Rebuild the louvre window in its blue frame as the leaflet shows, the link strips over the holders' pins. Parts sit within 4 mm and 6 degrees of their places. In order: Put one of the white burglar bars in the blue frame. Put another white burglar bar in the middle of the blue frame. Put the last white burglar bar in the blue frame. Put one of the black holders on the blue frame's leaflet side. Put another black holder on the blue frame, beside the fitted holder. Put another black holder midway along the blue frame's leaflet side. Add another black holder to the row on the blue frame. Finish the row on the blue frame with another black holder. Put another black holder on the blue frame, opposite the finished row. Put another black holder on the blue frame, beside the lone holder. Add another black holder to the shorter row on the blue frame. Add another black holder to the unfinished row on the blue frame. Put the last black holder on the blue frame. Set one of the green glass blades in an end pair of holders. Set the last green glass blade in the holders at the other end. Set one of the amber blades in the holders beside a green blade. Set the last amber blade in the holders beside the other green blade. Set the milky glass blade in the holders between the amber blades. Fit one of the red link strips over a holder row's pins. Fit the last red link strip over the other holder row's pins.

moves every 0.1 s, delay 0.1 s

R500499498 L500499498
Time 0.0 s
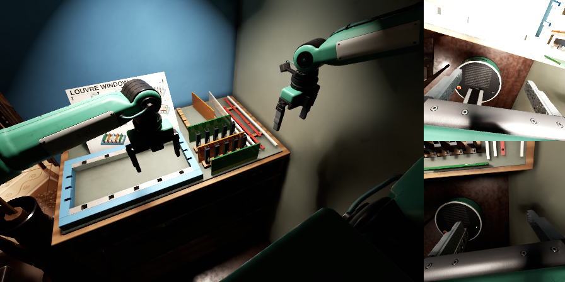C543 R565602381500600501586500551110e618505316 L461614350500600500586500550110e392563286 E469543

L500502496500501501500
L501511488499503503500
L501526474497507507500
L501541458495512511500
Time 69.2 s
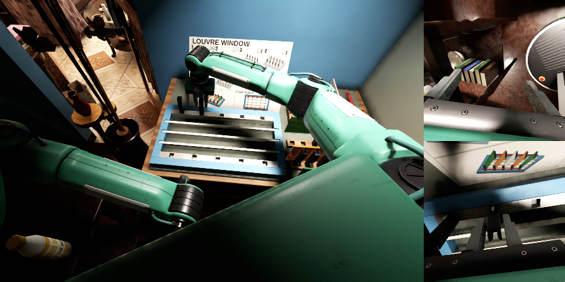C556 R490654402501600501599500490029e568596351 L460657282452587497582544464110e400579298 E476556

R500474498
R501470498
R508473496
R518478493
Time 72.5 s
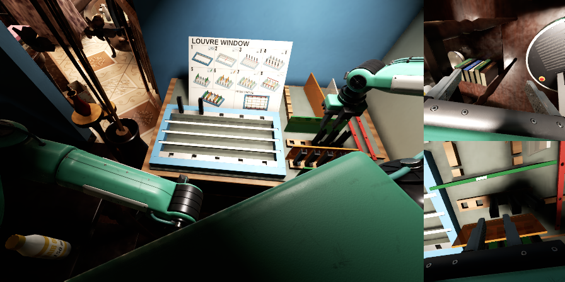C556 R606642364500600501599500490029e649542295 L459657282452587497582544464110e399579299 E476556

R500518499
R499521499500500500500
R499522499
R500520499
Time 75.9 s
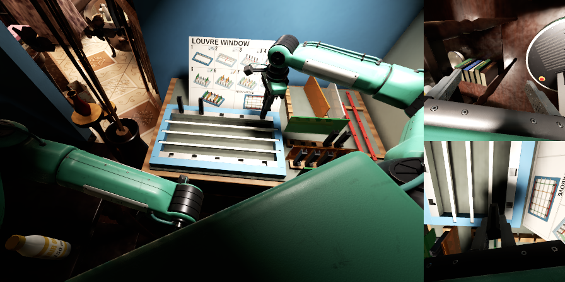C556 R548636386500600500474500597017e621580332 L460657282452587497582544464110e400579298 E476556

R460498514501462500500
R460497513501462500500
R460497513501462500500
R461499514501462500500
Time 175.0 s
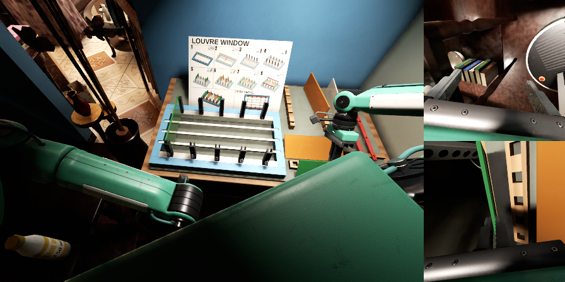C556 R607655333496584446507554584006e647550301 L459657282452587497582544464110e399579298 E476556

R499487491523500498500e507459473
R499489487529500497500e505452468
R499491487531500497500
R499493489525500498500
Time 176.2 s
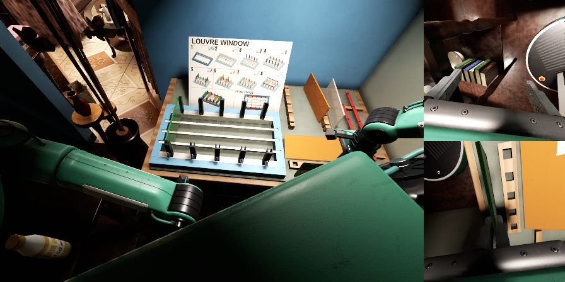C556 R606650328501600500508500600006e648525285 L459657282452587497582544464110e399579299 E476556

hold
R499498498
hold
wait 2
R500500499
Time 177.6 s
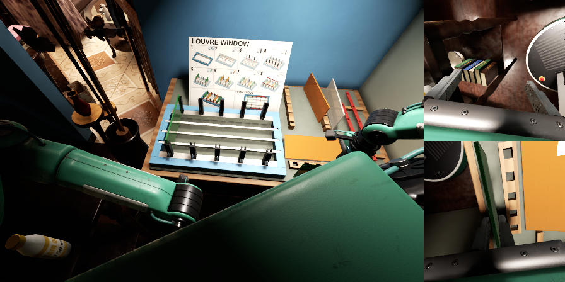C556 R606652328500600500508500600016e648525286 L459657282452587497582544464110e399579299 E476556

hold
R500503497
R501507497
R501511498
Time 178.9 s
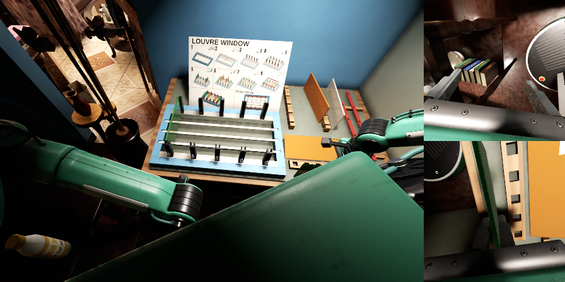C556 R607660327500600500508500600016e649531290 L459657282452587497582544464110e399579299 E476556

hold
hold
hold
hold
R500490499
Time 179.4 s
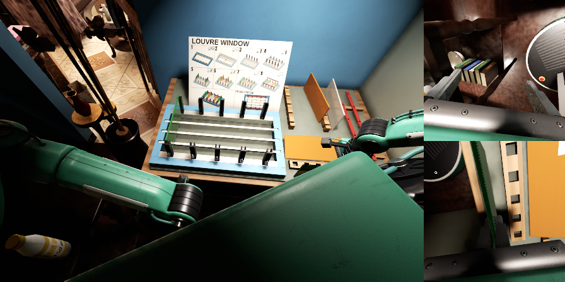C556 R607660327500600501508499600006e649531289 L459657282452587497582544464110e399579299 E476556

R500479499
R499464498
R498451499500501499500e496470475
R494442502500504499500e495470470
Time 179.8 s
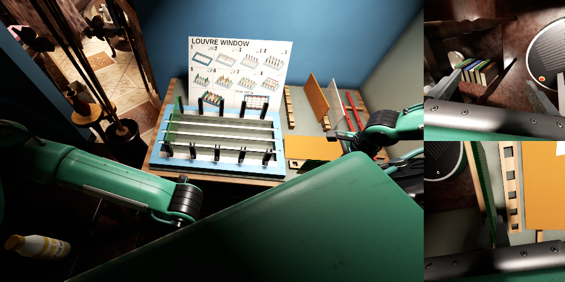C556 R606646327501600501509499600006e647520282 L459657282452587497582544464110e399579298 E476555

R489440506500508500500
R482445511499514501500
R475454517499520501500
R467469525499528500500
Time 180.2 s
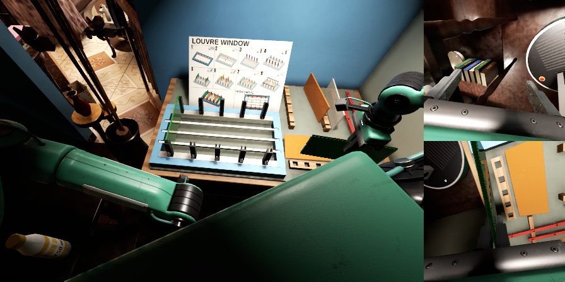C556 R599622333500600500529500596006e646512274 L459657282452587497582544464110e399579299 E476556

R460482530499534500500
R456491532499537500500
R454495533499538499500
R453496533499539499500
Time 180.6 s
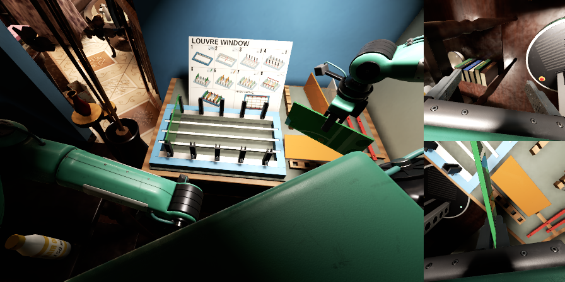C556 R581617347501600497575501566006e648532292 L459657282452587497582544464110e399579299 E476555

R453496533499539499500
R455497532499538499500e479592549
R458499530499536499500e468580545
R463503525500530499500e466559537
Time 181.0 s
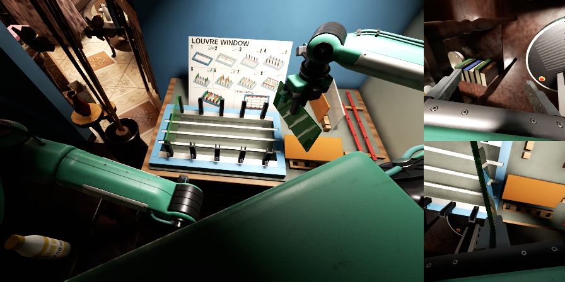C556 R559617363499600494600501508006e639569314 L459657282452587497582544464110e399579298 E476555

R471509518500522499500
R483511509500513499500
R493511502500506500500
R499506499
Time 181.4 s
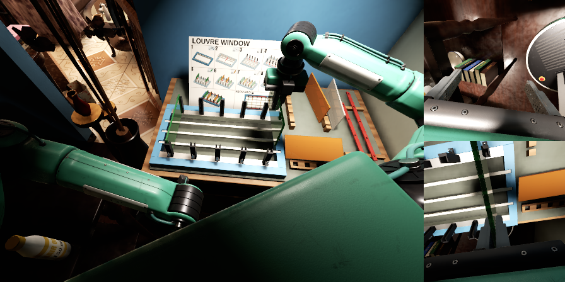C556 R553622367500600494600500491006e631581321 L460657282452588497582544464110e400579298 E476555

R500501499
hold
hold
R499508499
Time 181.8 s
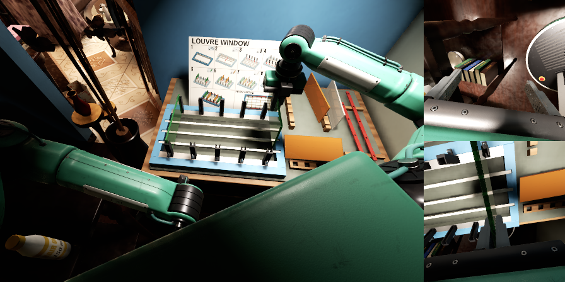C556 R553623367499600494600500491006e631581321 L459657282452587497582544464110e399579298 E476556

R500517500501501500500
R501515501
R501508502
R499506502
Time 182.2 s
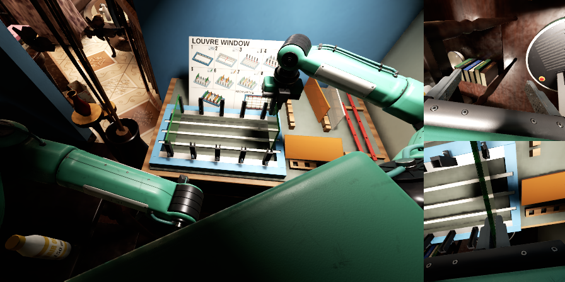C556 R554630369499600494599500490006e631583320 L459657282452587497582544464110e399579298 E476556

R499506501
R499507499501500500500
R500509497503500499500
R500513495504500499500
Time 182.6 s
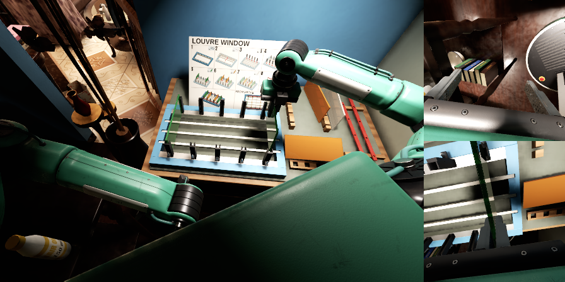C556 R553635369500600497599500490006e631584319 L460657282452587497582544464110e400579298 E476556

R499517495504500500500
R499521496503500500500
R499522497502500500500
R499521498
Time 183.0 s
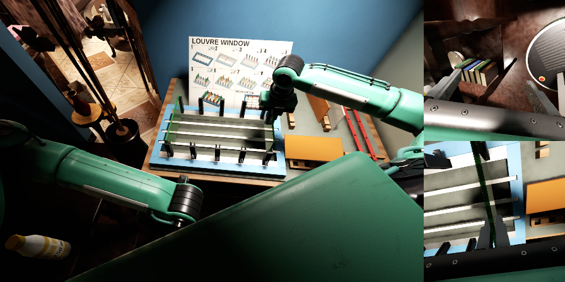C556 R553645368500600501599500490006e632586317 L460657282452587497582544464110e399579298 E476556

R500517498
R500512498
R500506499
R499501499
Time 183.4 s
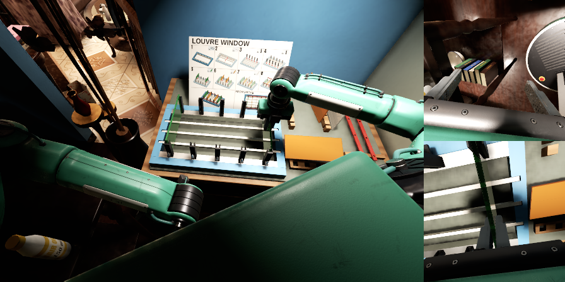C556 R553650368500600501599500490006e631588317 L459657282452587497582544464110e399579299 E476556

hold
hold
R500498499
hold
hold
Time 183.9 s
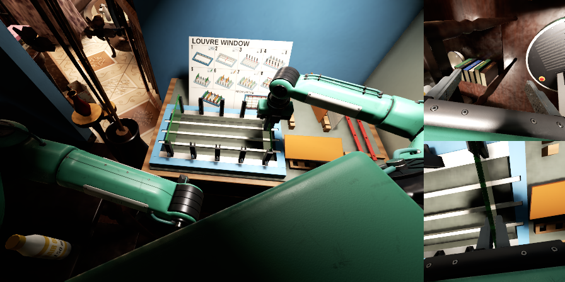C556 R553650368500600501599500490006e631588317 L460657282452587497582544464110e400579299 E476556

hold
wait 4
R499499499500500500517
hold
R500499498
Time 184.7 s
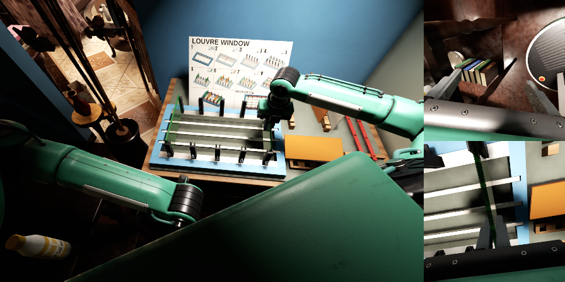C556 R553650368500600501599500490023e631588317 L460657282452587497582544464110e400579299 E476556

hold
hold
hold
R499492499
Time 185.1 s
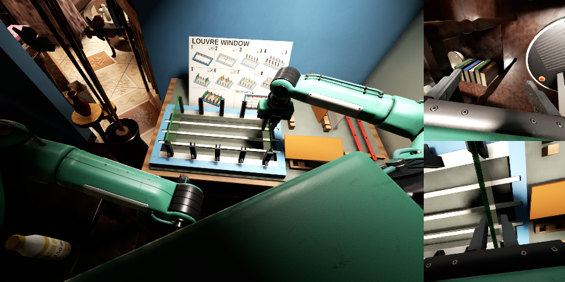C556 R554650368500600501599500490023e631588317 L460657282452587497582544464110e400579299 E476556

R499483499
R499474499
R500469499
R507472504
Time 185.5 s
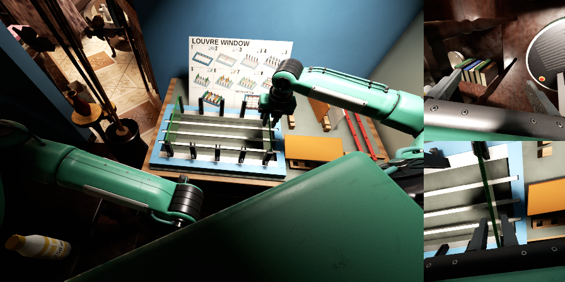C556 R553640368500600501599500490023e632585318 L460657282452587497582544464110e400579299 E476556

R514479511500499499500
R526486520500498499500
R537491530500498500500
R543496534500498500500
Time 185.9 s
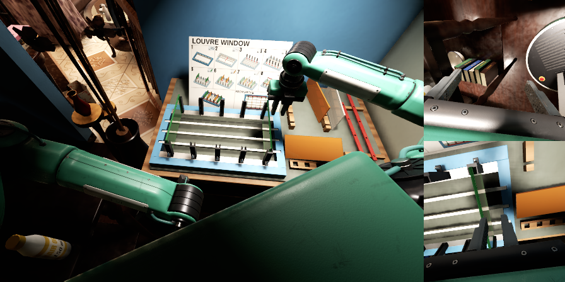C556 R567634379500600500600500492023e635578316 L460657282452587497582544464110e400579299 E476556

R545499536501497500500
R546500537501497500500
R546501537500497500500
R545501537500497499500
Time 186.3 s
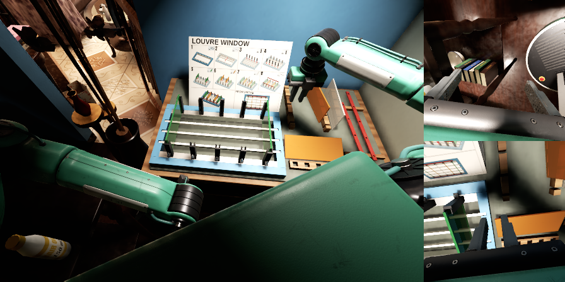C556 R585634394500600500600500496023e637576316 L459657282452587497582544464110e399579299 E476556

R545501537501497499500
R546501537501497500500
R546501536501497499500
R543503535501497499500
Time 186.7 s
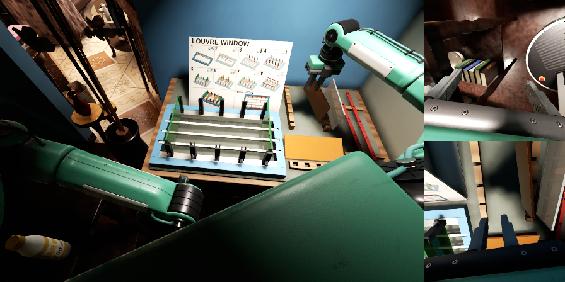C556 R606635410500600500600500501023e632579320 L459657282452587497582544464110e399579298 E476556

R539506533501498499500
R531511526501498499500
R522514518
R512514509
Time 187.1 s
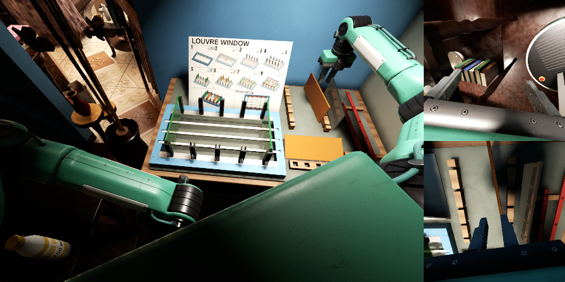C556 R620640422499600500600501504023e624583328 L459657282452587497582544464110e399579298 E476555

R503512502
R499507499
R499501498
hold
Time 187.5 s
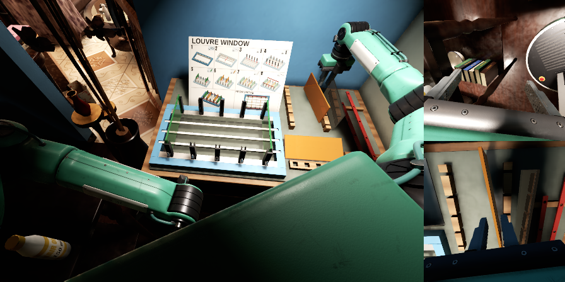C556 R621644423500600501600500504023e622584329 L459657282452587497582544464110e399579298 E476556

hold
R499505499
R498513499
R498519498
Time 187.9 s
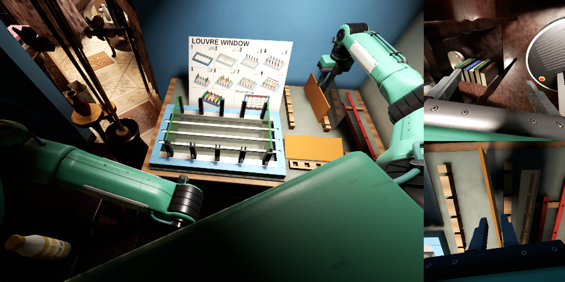C556 R621647423500600501600500504023e622585329 L459657282452587497582544464110e399579298 E476556

R499522498
R499523498
R499520498
R499515499
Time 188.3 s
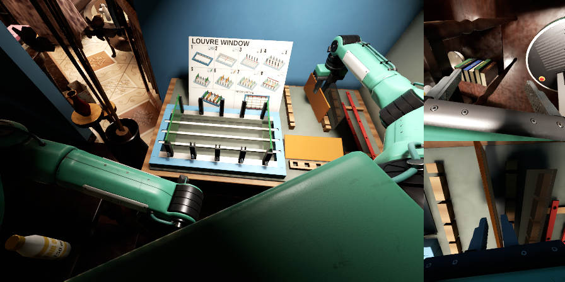C556 R621657423500600501600500504023e619589329 L459657282452587497582544464110e399579298 E476556

R499510499
R500504498500500500500
hold
hold
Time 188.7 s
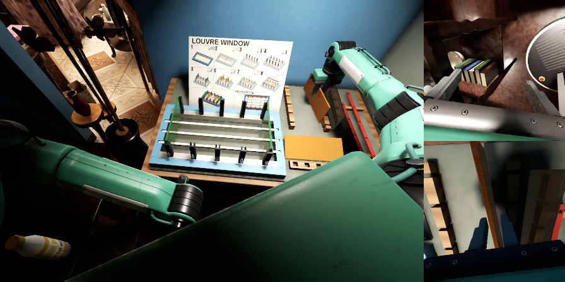C556 R621660423500600501600500504023e618591330 L459657282452587497582544464110e399579298 E476556

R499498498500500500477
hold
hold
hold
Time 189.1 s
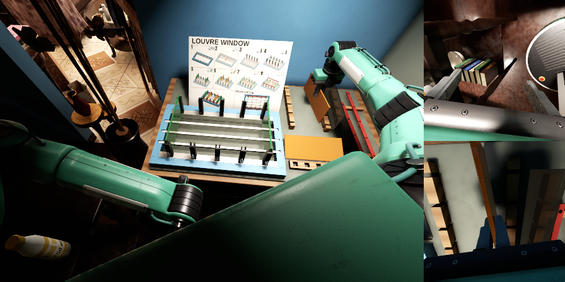C556 R621660423500600501600500504006e618591330 L459657282452587497582544464110e399579298 E476556

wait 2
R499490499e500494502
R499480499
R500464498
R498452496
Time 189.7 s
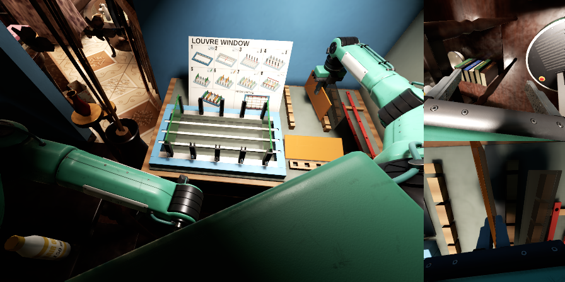C556 R621650423500600501600500504007e620587329 L459657281452587497582544464110e399579298 E476555

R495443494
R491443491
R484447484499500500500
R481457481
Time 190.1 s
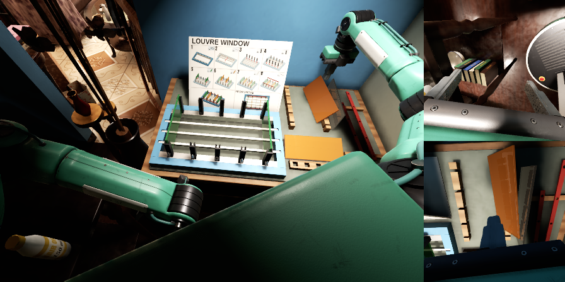C556 R617629420500600501600500504000e627579326 L459657282452587497582544464110e399579298 E476556

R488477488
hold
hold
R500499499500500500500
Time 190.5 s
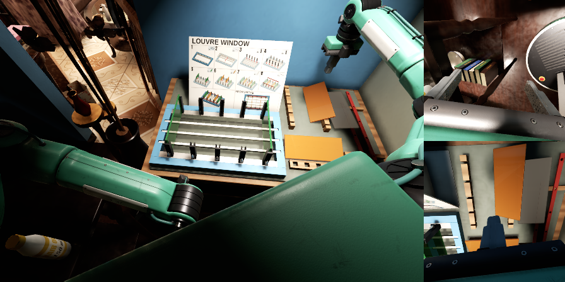C556 R614623417500600500600500504000e629577325 L459657282452587497582544464110e399579298 E476556

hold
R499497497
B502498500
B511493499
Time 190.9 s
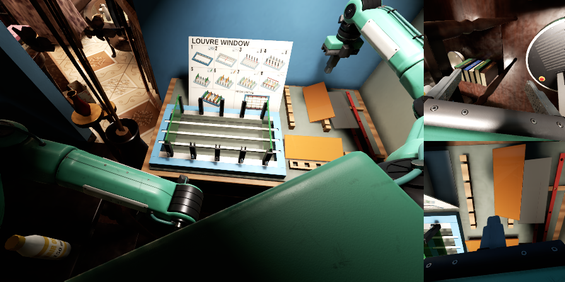C556 R614622417500600501600499504000e629577325 L459657282452588497582544464110e399579299 E476556

B521486498
B525482497
B521485498
hold
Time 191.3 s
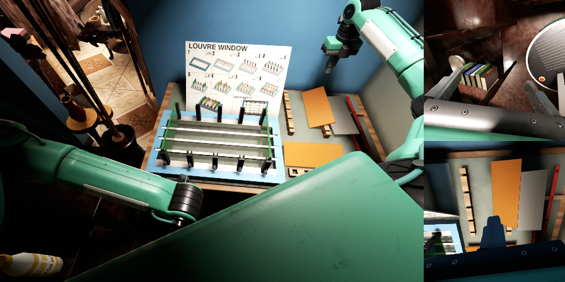C556 R614624417500600500600500504000e628577323 L459657281452587496582544464110e399579297 E476555

hold
hold
hold
hold
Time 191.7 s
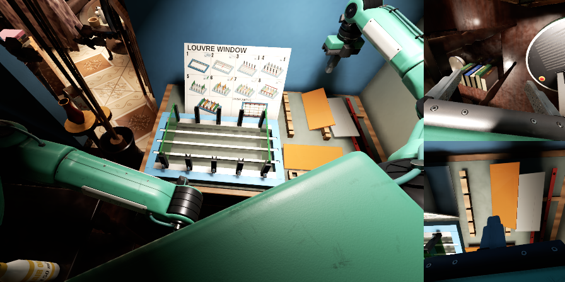C556 R614622417501600501600499504000e630577326 L459657282452588497582544464110e400579300 E476556

hold
hold
hold
hold
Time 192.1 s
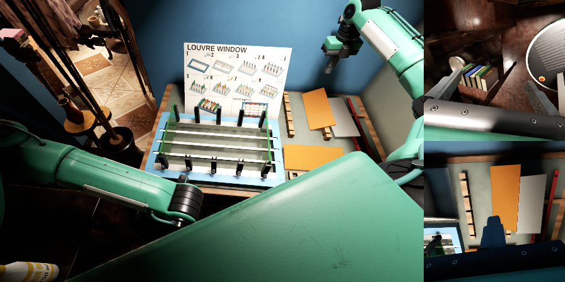C556 R614623417500600500600500504000e629577324 L459657281452587497582544464110e399579298 E476555

hold
R502492498500501502528
R506487497500501506500
R516487493501503515500
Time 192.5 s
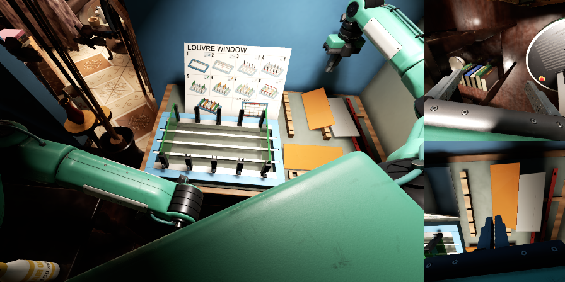C556 R615620416496600500600504503025e630576324 L459657282452587497582544464110e399579298 E476556

R525492488502505524500
R530500486501506527500
R528511487501505525500
R522528491501504521500
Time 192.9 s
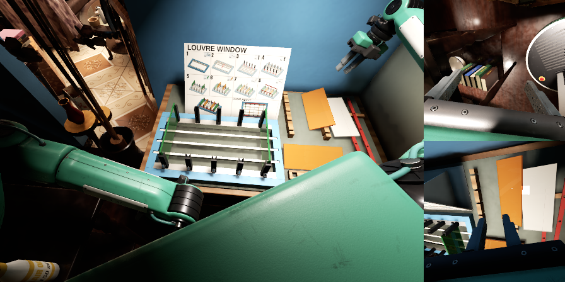C556 R628622412457590504590543496028e635574318 L459657282452587497582544464110e399579299 E476556

R517544493500504516500
R511554494500503511500
R506555495500501506500
R502549496500500503500
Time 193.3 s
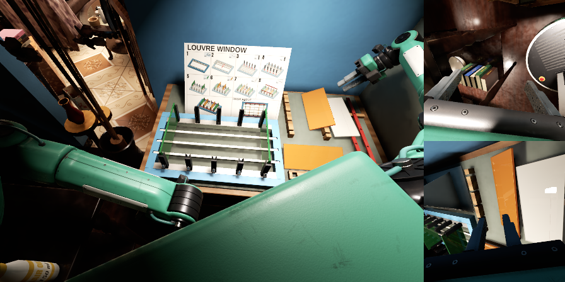C556 R633646410443582506582557493028e630585320 L459657282452587497582544464110e399579298 E476556

R500540497
R499529498
R499518498
R499507498
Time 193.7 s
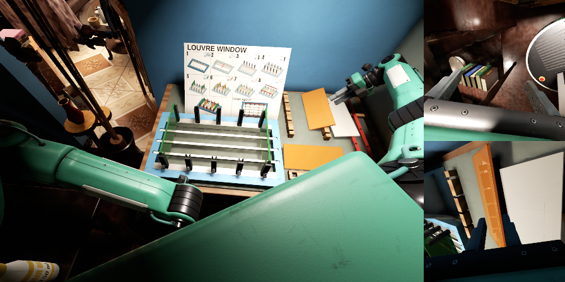C556 R633658410443582505582557493028e622590326 L459657282452587497582544464110e399579298 E476556

hold
R499498497
hold
R498499498
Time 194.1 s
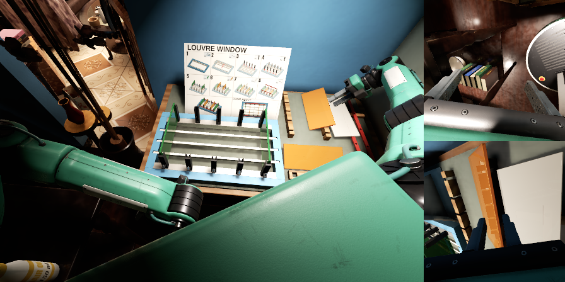C556 R633658410443582506582557493028e622590326 L459657282452587497582544464110e399579298 E476556

R495503498
R490508498500501500500
R489509498
R490508498
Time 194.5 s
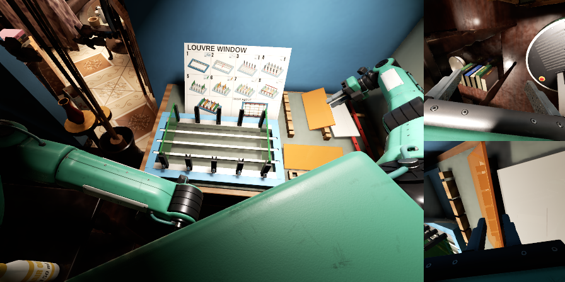C556 R630662410443582506582557492028e622592325 L459657282452587497582544464110e399579298 E476556

hold
R497499498
hold
hold
hold
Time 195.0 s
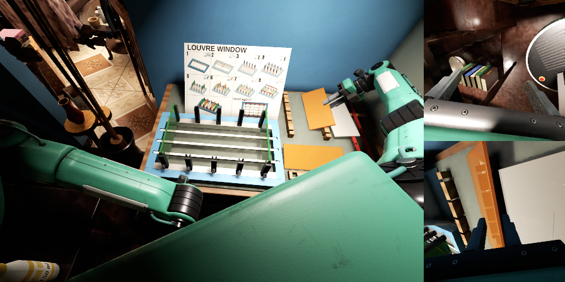C556 R629663410443582506582557492028e621593325 L459657282452587497582544464110e399579298 E476556

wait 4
R498498498
R496500498
R495502498
R495503498
R495502498
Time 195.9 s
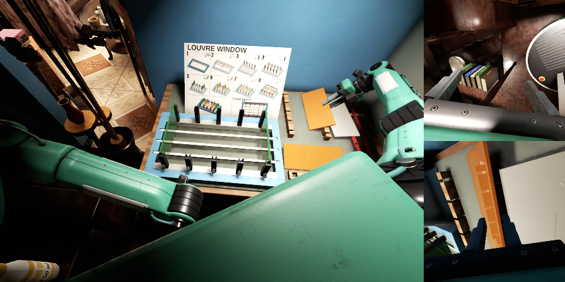C556 R628664410443582506582557492028e621594325 L459657282452587497582544464110e399579298 E476556

R495502497
R496501497
hold
hold
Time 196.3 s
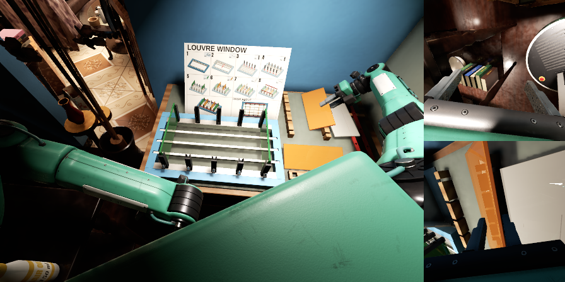C556 R627665410443582506582557492028e621595325 L459657282452587497582544464110e399579298 E476556

R497495498
R494492498
R493490498
R492490499500500500472
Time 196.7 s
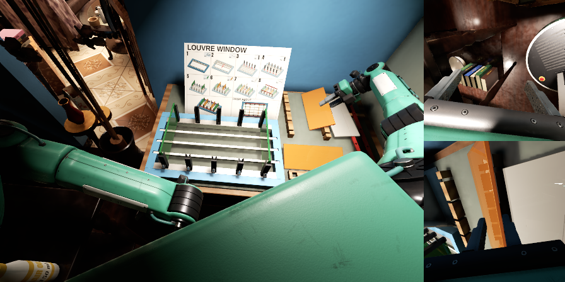C556 R625663411443582506582557492028e623594323 L459657282452587497582544464110e399579298 E476556

R492490499e503496499
R492491498
R494493498
R495494498
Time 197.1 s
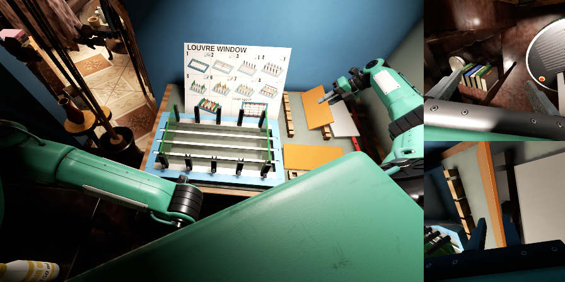C556 R622660411443582506582557492027e625593321 L459657282452587497582544464110e399579298 E476556

R495495498
R496495498
R498493498
R498489498
